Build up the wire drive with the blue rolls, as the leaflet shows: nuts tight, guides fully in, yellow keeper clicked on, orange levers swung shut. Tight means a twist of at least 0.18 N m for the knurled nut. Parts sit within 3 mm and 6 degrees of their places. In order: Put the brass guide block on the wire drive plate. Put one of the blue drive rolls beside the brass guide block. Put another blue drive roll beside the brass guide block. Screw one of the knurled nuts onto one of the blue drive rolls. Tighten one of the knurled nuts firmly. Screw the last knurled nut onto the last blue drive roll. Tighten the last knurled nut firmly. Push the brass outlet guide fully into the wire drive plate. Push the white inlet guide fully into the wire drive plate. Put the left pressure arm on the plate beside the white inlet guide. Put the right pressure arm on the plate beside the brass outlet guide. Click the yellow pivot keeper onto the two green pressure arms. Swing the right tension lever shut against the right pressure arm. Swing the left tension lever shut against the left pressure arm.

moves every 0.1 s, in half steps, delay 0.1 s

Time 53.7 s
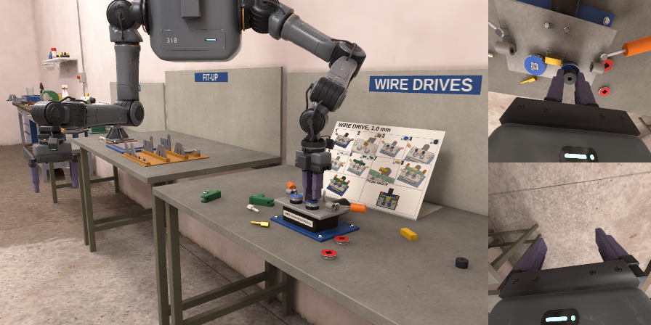C512 R361580532501600496422498437094e393532618 L547585524500600500543500410024e583487581

L503500497500606500500
L503500497500608500500
L503500497500608500500
L504500494500606500500
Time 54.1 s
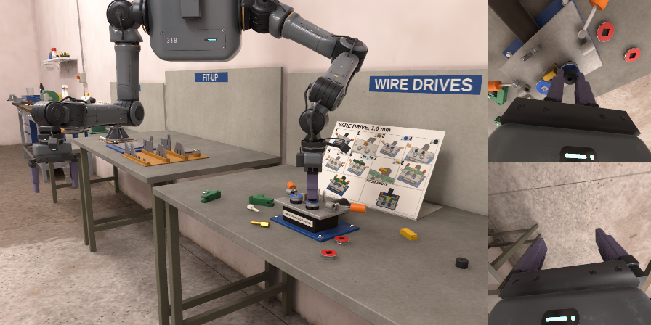C512 R361580532501600496422498437094e393532618 L547585524500600500463500407024e583484579

L504500494498606501500
L504500494497606499500
L503500492497606499500
L501500493498608501500
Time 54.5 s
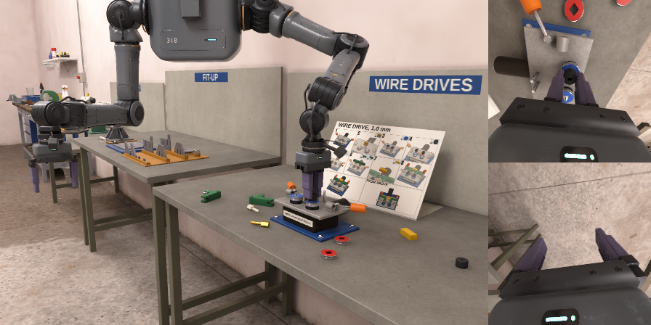C512 R361580532501600496422498437094e393532618 L547585525500600501407500463024e584482578

L501500493498608501500
L501500493498606501500
L501500491498606501500
L499500492498606501500e502480488
